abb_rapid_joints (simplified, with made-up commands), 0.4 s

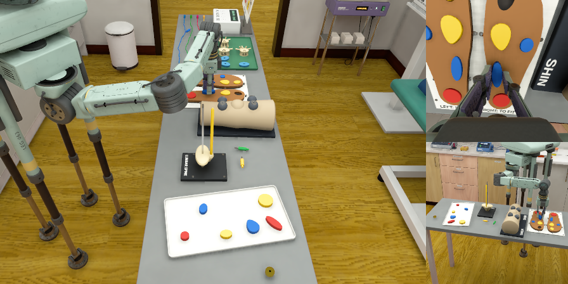R joints -20 102 -84 89 102 -96 69, 449 502 44, 0 0 -100, 66 -75 0, 21. Torso joints 532. Base. Camera 1092 -448 798, -40 62 -68, 83 56 3
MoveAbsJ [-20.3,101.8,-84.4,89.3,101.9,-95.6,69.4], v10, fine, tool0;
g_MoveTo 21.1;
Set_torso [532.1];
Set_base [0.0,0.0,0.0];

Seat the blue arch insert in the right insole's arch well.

MoveAbsJ [-20.3,100.5,-85.2,89.8,100.7,-94.6,69.7], v30, fine, tool0;
g_MoveTo 15.5;
Set_base [0.0,-0.1,0.0];
